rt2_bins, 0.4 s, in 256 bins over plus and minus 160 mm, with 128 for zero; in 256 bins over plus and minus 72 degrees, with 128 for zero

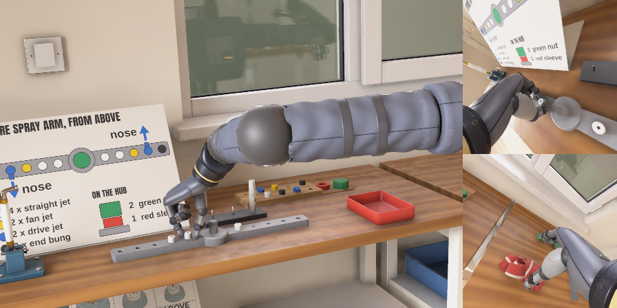R 559 -155 1052, 0 0 -100, 100 0 0, 96, tips 15 -12 123, 21 106 124, 4 106 125, -13 107 122, -28 104 102. L 472 650 831, -1 0 -100, -53 -85 1, 8, tips 15 -31 124, 15 -64 125, 7 -45 63, -10 -42 56, -22 -42 51. Base. Camera -806 761 1314, 96 -16 -24, -18 -98 -6

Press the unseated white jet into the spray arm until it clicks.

0 128 128 128 128 128 128 0 128 128 128 128 128 128 128 128 128 128 128 128 128 128 128 128 129 139 128 128 128 228 128 130 128 128 128 128 128 129 130 128 129 130 128 129 129 128 128 128
